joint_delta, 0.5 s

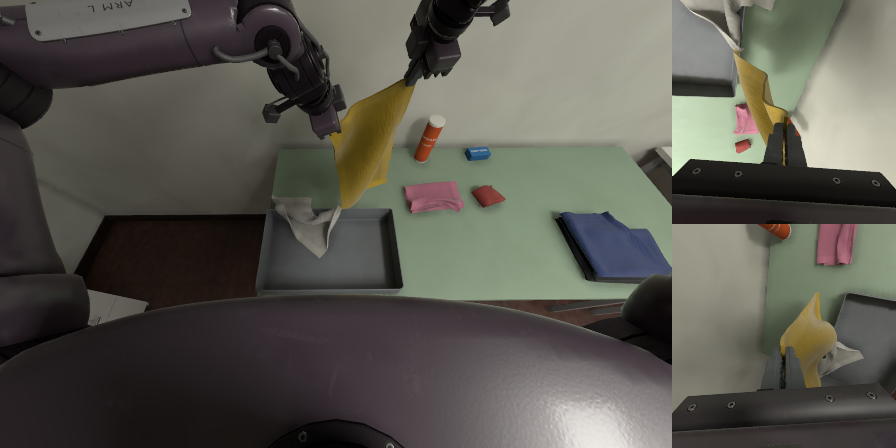R joints 132 30 -124 86 -60 20 43, 639 -166 563, 41 11 -91, -88 -24 -42, 4. L joints 108 28 -97 101 -64 -8 84, 574 3 494, 47 -26 -84, 88 23 42, 3. Torso joints 940. Base. Head 0 62. Camera 123 -1 852, 46 0 -89, 0 -100 0

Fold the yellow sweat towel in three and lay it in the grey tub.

R499500500500501499501502 L500499500499500500500497 B500500500
